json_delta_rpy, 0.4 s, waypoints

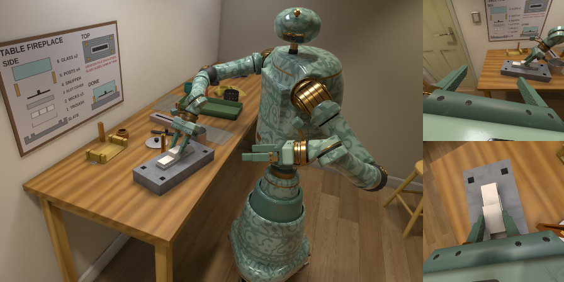R 526 100 105, 39 38 -84, 70 -71 0, 37. L 327 451 301, 87 -42 -26, -49 -82 -29, 110. Base. Camera 572 1169 761, -15 -85 -50, -99 14 6

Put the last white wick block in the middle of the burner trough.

{"right": {"position": {"x": -0.4, "y": -0.2, "z": -20.3}, "grip": 0.27}, "left": {"position": {"x": 0.0, "y": -0.2, "z": 0.1}}, "base": {"forward": 0.0, "left": -0.2, "turn_left": 0.0}}
